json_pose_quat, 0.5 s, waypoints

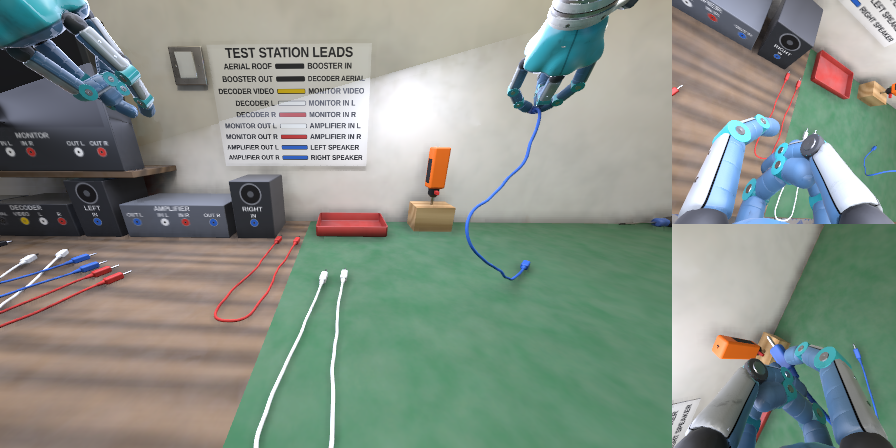R 594 -335 1116, 64 -34 -68, -61 31 -73, 0, tips 0 15 99, 10 0 122, 0 -15 76, -10 0 121. L 472 244 1099, 62 -23 -75, 70 -26 66, 0, tips 0 -15 98, 15 0 123, 0 15 76, -15 0 123. Base. Head 0 20. Camera 170 0 1059, 94 0 -35, 0 -100 0
{"right": {"position": [0.594, -0.335, 1.116], "rotation": [0.202, -0.476, 0.784, -0.342], "gripper": 0.000, "thumb": [0.000, 0.015, 0.099], "index": [0.010, 0.000, 0.122], "middle": [0.000, -0.015, 0.076], "ring": [-0.010, 0.000, 0.121]}, "left": {"position": [0.472, 0.244, 1.099], "rotation": [0.289, 0.767, 0.535, 0.204], "gripper": 0.000, "thumb": [0.000, -0.015, 0.098], "index": [0.015, 0.000, 0.123], "middle": [0.000, 0.015, 0.076], "ring": [-0.015, 0.000, 0.123]}, "base": [0.000, 0.000, 0.000], "head": [0.002, 0.352]}

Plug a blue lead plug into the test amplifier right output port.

{"right": {"position": [0.588, -0.345, 1.237], "rotation": [0.246, -0.533, 0.731, -0.347], "thumb": [0.000, 0.024, 0.085], "index": [-0.007, 0.000, 0.111], "middle": [0.000, -0.017, 0.080], "ring": [0.007, 0.000, 0.111]}, "left": {"thumb": [0.000, -0.023, 0.085], "middle": [0.000, 0.017, 0.079]}}
